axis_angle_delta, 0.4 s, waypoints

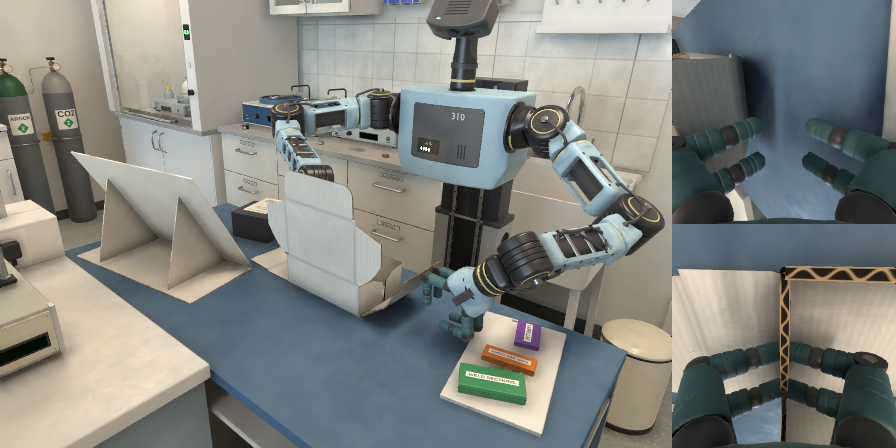R 485 -125 888, 11 0 -99, -2 100 -1, 0, tips 19 -7 109, 19 7 109, -19 6 106, -19 -7 106. L 487 217 920, -2 -67 -74, 2 74 -67, 34, tips 19 25 110, 19 -25 109, -19 -25 109, -19 25 109. Base. Camera 1176 582 1407, -69 -62 -38, -67 74 1

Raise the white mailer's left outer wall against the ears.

right position: 0.0 0.0 -0.2; rotation: -0.44 0.90 -0.02 0.1; thumb: 0.0 0.5 -0.4; index: 0.0 -0.9 -0.6; middle: 0.0 -1.0 -0.9; ring: 0.0 1.2 -1.1
left position: -0.3 -5.7 -1.0; rotation: -0.77 -0.21 0.60 0.7; gripper: 3.3; thumb: 0.0 -0.1 0.0; index: 0.0 0.1 0.0; middle: 0.0 0.1 0.0; ring: 0.0 -0.1 0.0
base: 0.0 0.0 0.0
